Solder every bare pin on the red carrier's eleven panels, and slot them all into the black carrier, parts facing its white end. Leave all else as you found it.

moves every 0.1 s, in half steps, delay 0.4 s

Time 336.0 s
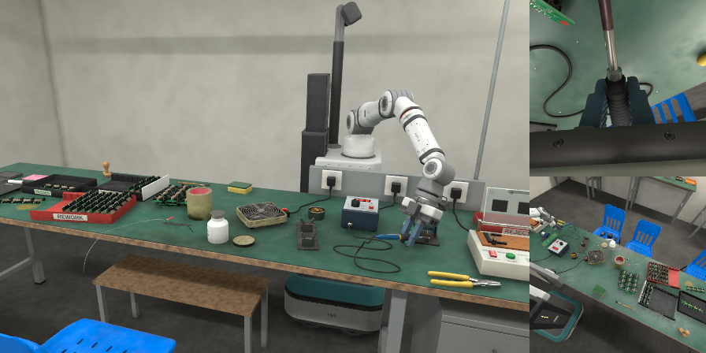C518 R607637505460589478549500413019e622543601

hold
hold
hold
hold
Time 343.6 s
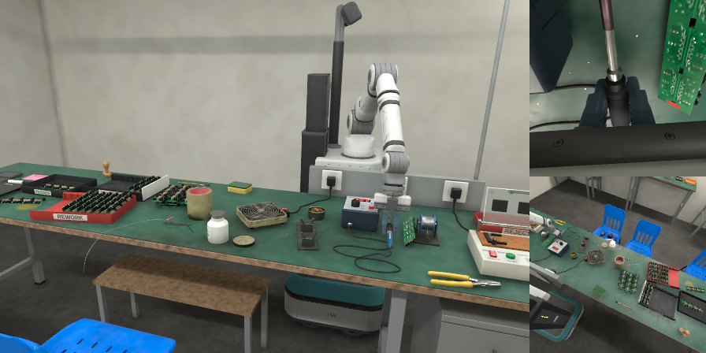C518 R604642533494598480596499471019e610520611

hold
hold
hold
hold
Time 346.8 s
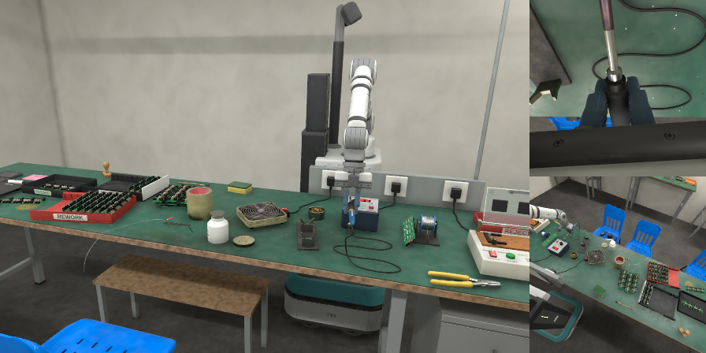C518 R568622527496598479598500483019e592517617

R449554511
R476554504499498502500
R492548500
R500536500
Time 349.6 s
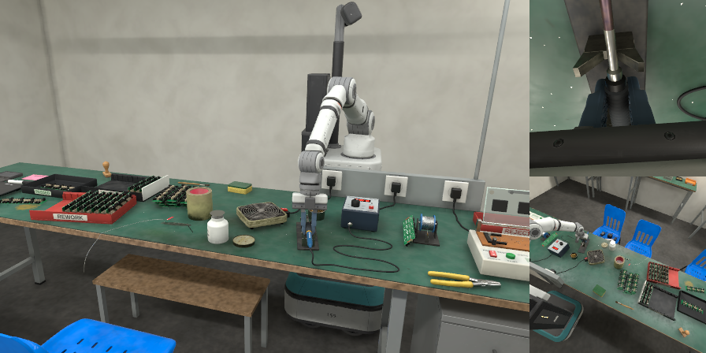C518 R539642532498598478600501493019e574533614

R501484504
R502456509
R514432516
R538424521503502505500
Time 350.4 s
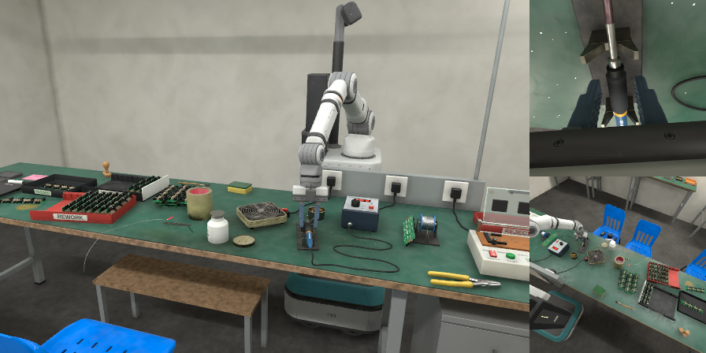C518 R540634533498598478600501493034e575526617

R599474517508506515500
R599482519509508513500
R600490519511510513500
R602494520510510515500
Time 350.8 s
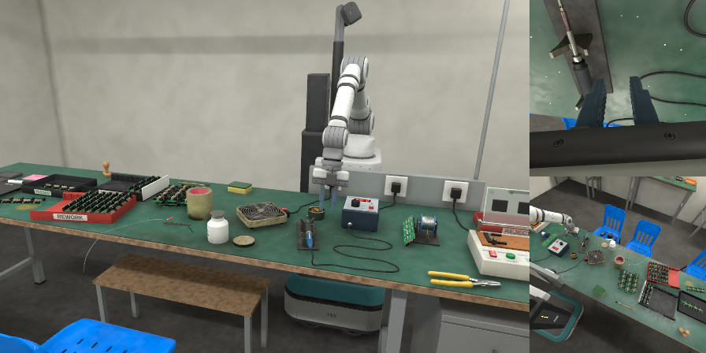C518 R556622538489598482599509490024e588513621

R602500520512510516500
R600502521512510516500
R600502521512510516500
R602502522510510515500
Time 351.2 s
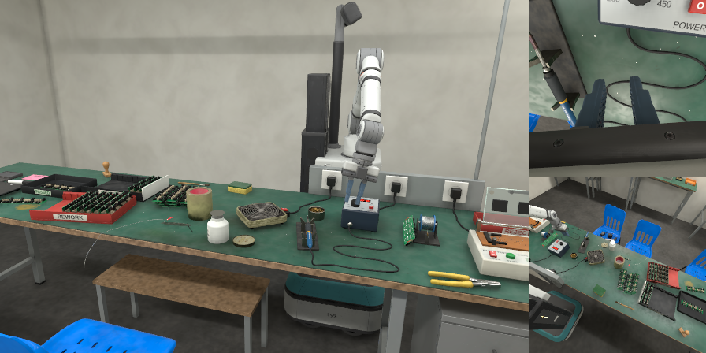C518 R577618542478597489597520485024e602507623

R602502522510510515500
R602504522512510516500
R602504522512510516500
R600506521512512518500
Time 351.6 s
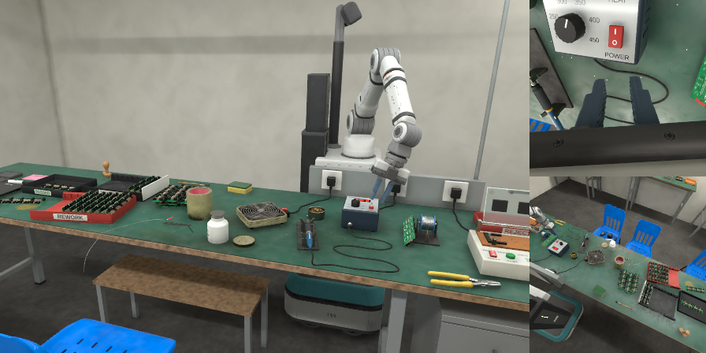C518 R598618547465594499592534481024e616507622

R588524518511510520500
R565554512511506526500
R540570505511504528500
R521568500510502524500
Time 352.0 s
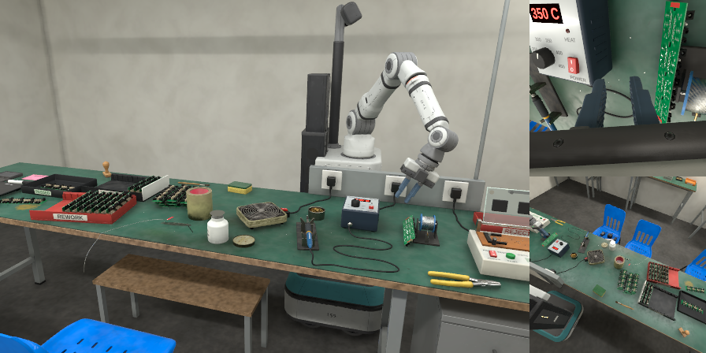C518 R620618552454588509586547477024e630511620

R506548500506500516500
R502522501
hold
hold
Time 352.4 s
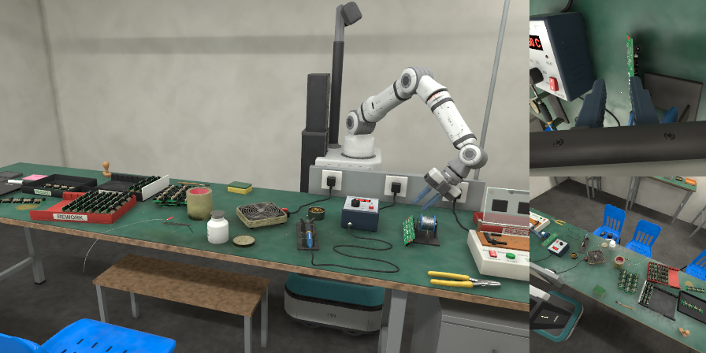C518 R635627554440577519574563477024e644526613

hold
hold
hold
hold
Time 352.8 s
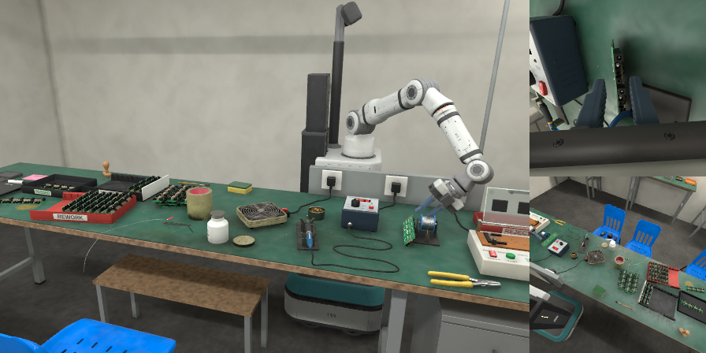C518 R636634554434572521569569479024e647534610

hold
hold
hold
hold
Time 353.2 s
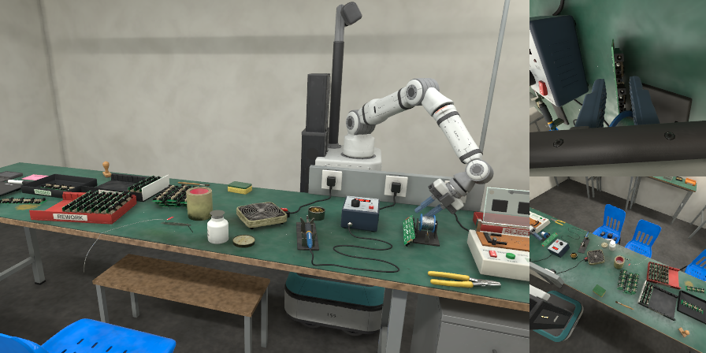C518 R636634554434572520569569479024e647533610

hold
hold
hold
hold
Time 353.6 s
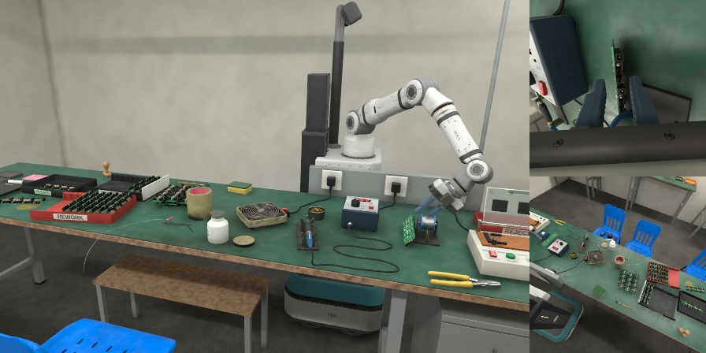C518 R636634554434572520569569479024e647533610

hold
hold
hold
hold
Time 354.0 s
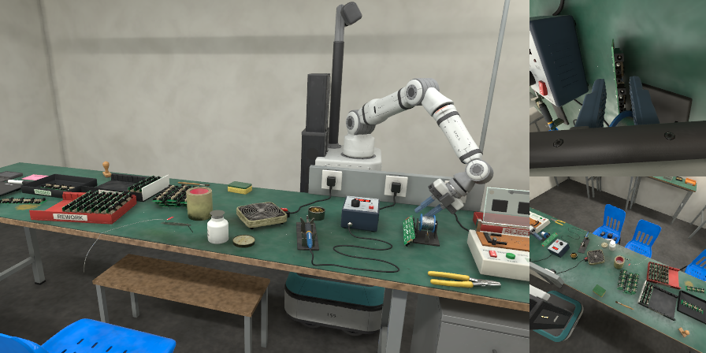C518 R636634554434572520569569479024e647533610

R498502501
R486514505
R475526508
R473530507
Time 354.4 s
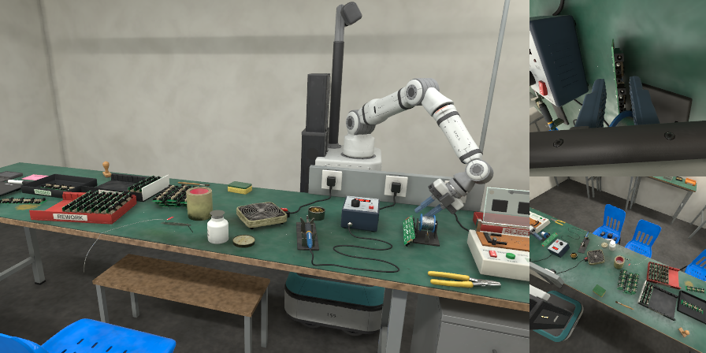C518 R636634554434572520569569479024e647533610

R479524507
R488514505
hold
hold
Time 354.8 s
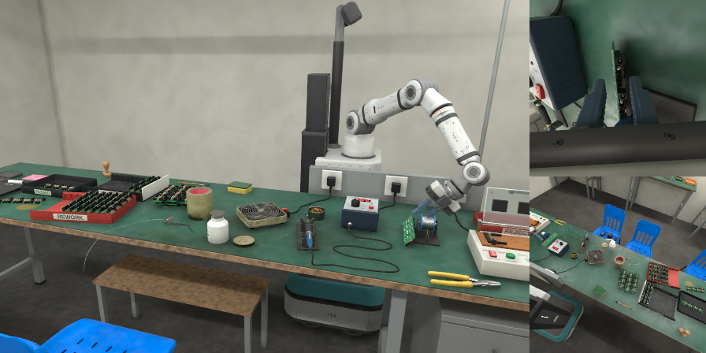C518 R633636555434572520569569479024e646534610

R500500500500500500476
hold
hold
hold
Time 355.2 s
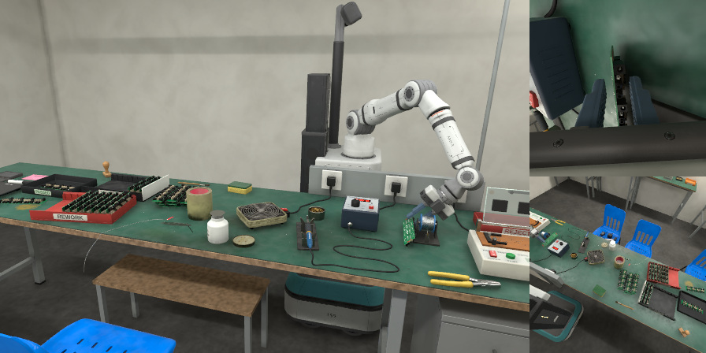C518 R630640556434572521569569479024e645535609

hold
hold
R498496499
R491484502499500498500
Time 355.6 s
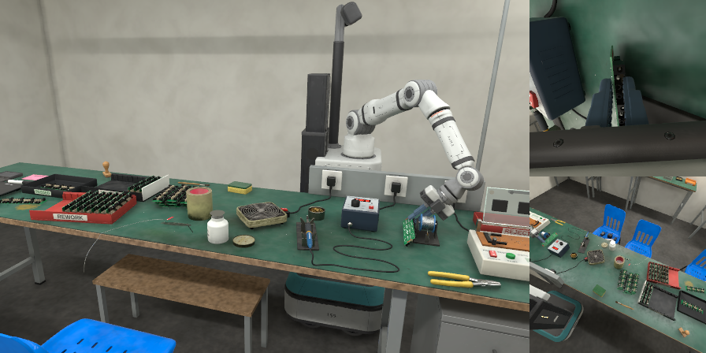C518 R630640556434572521569569479009e645535609

R486466505498500493500
R484448506494500484500
R484438506490500475500
R484436506490500468500
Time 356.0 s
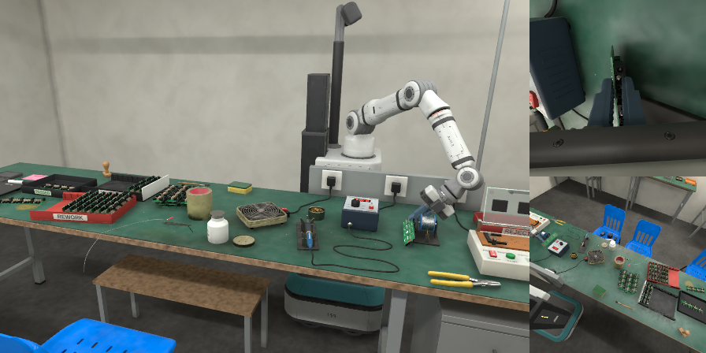C518 R630640556434572521569569479008e645535609

R486438506490500468500
R488444507490500468500
R487446509490500468500
R488448507490502468500
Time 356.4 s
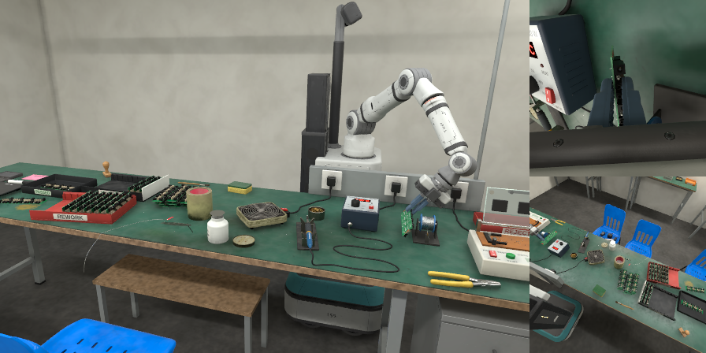C518 R627630557443580517577560476008e639522614

R488448507490500468500
R488446507488500468500
R488446507488500468500
R490450508491500471500
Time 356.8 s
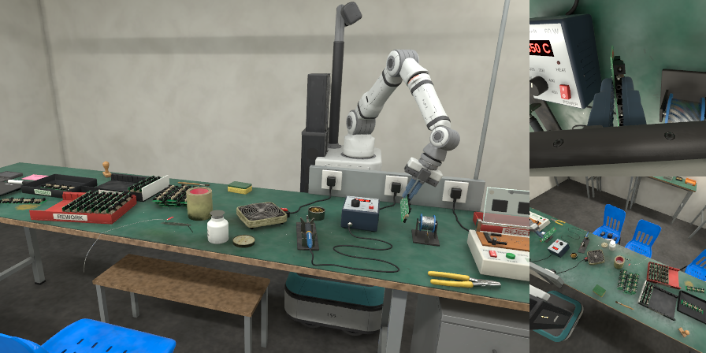C518 R624618559464593511589538473008e629506624

R492458506493500473500
R495474503496500484500
hold
R501500498500500500500
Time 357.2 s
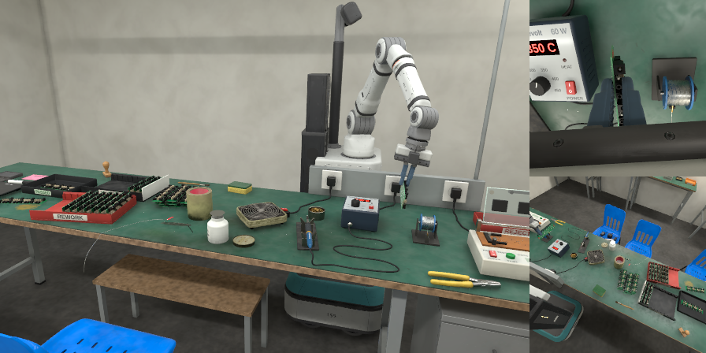C518 R621607560487599503595513471008e621496634

R500500500
hold
hold
hold
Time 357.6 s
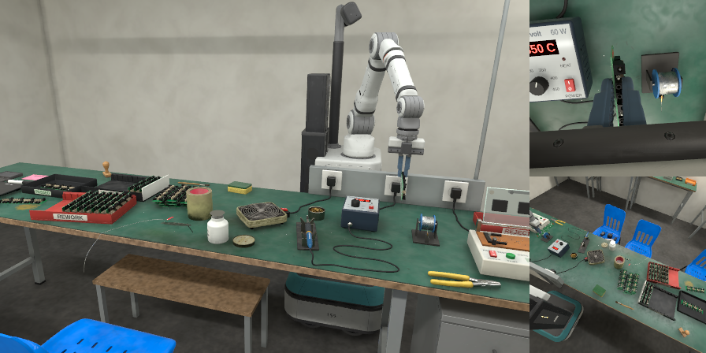C518 R620601561500600500596500470008e617492639

hold
hold
hold
hold
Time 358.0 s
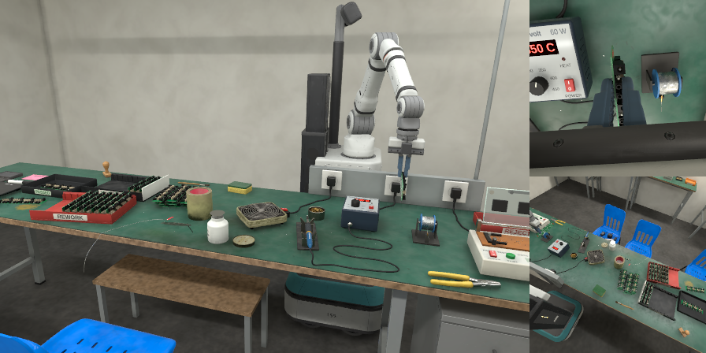C518 R620601561500600500596500470008e617492639

hold
B498500500
B496500500
B494500500
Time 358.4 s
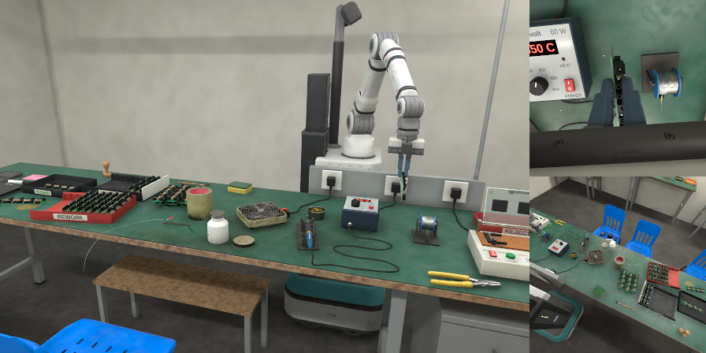C518 R620601561500600500596500470008e617492639

B491500500
B488500499
B485500499
B482500499
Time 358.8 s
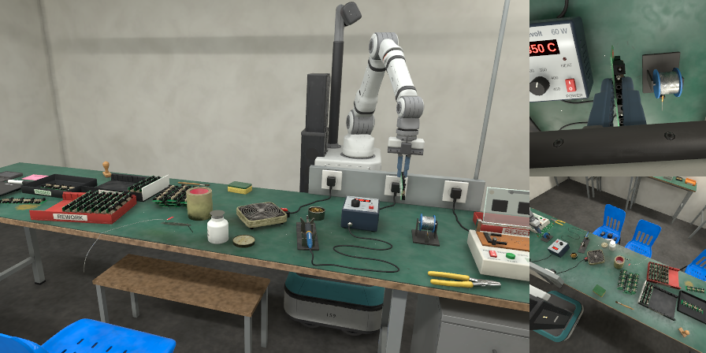C518 R619601561500600500596500470008e616492639

B480500499
B478500498
B475500498
B472500498
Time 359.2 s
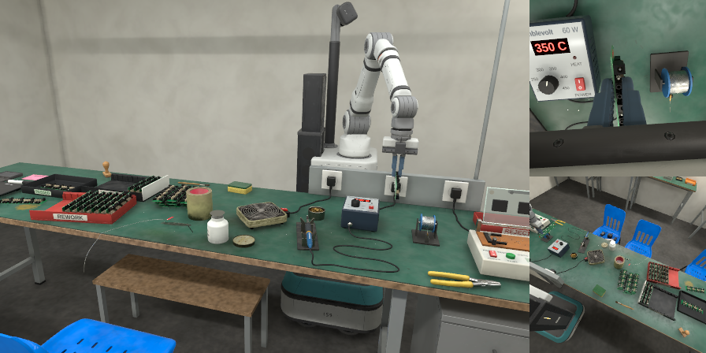C518 R615601562500600500596500470008e611492641

B469500497
B467500497
B465500497
B463500496
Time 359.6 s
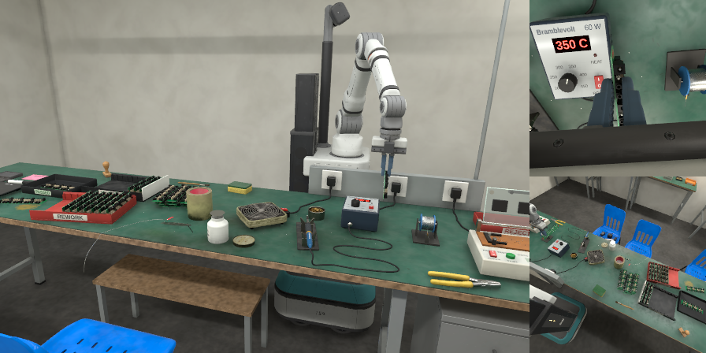C518 R606601565500600500596500470008e602492643

B461501496
B459501495
B457501496
B455501497
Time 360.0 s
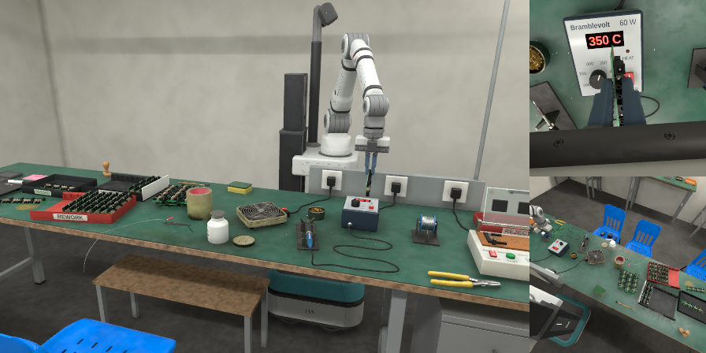C518 R592601569500600500596500470008e589492647

B453500497
B451500497
B449501496
B448501496
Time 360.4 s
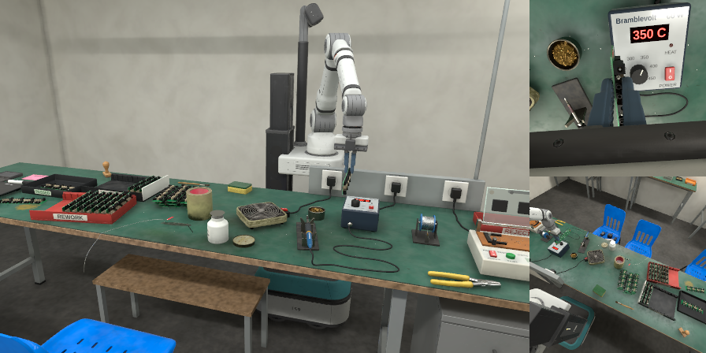C518 R575601573500600500595500470008e571492651

B446500498
B445500498
B444500497
B443501497
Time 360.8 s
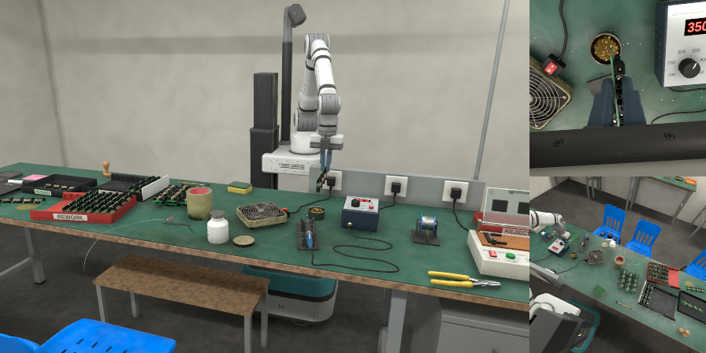C518 R554601579500600500595500469008e551492657

B442501497
B441500498
B440500498
B440500497
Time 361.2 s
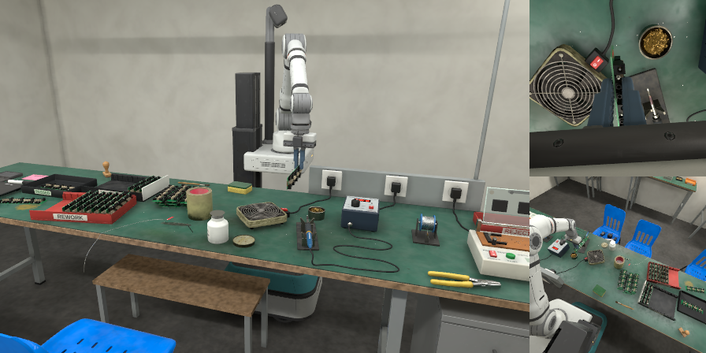C518 R531601585500600500595500469008e528492664

B439501497
B439501497
B439500498
B438500498
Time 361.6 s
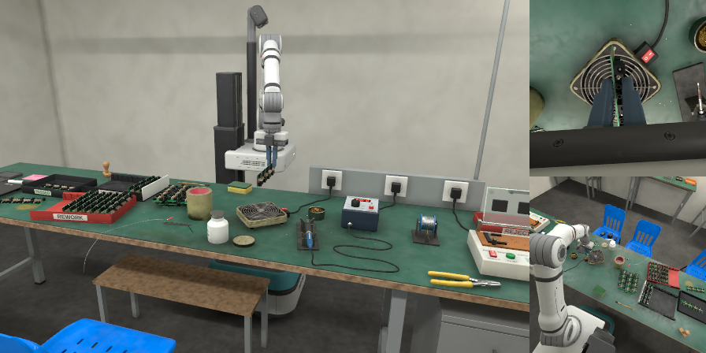C518 R506601593500600500595500468008e504492671

B438500498
B439500498
B439500497
B439501497
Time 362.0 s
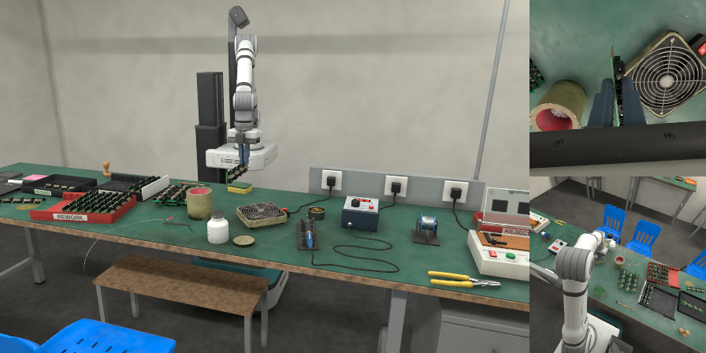C518 R480601600500600500595500468008e478492678

B439501497
B440500498
B441500498
B442500498
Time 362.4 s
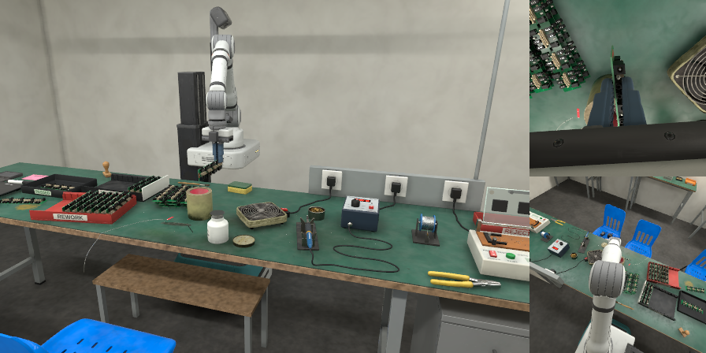C518 R454601608500600500595500467008e453492686

B443500498
B443500497
B444500497
B446500497
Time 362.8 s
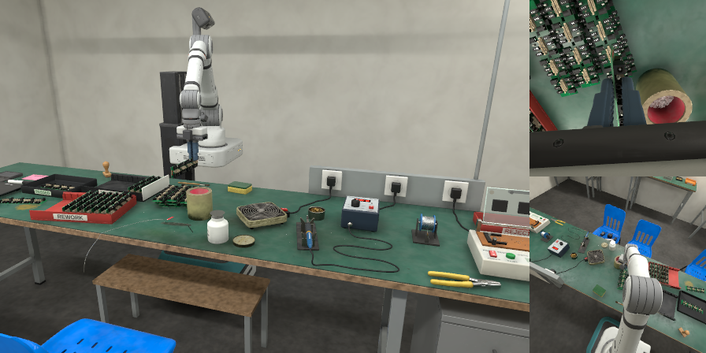C518 R429601615500600500594500467008e428492694

B448500497
B449501497
B451501497
B453501499
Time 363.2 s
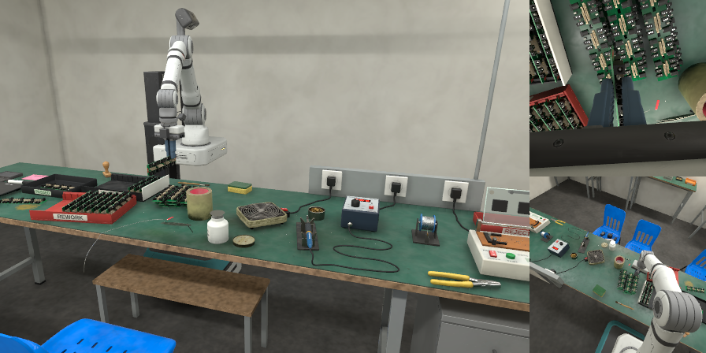C518 R405601623500600500594500466008e404492701

B454501499
B456501500
B458501500
B460501500
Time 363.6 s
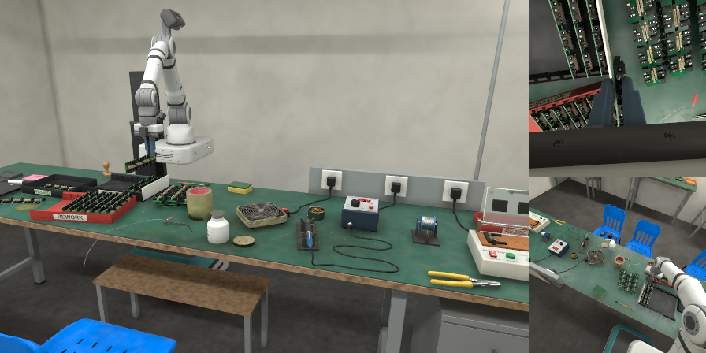C518 R383601629500600500594500466008e383492707

B462501500
B464501501
B467501502
B469501502
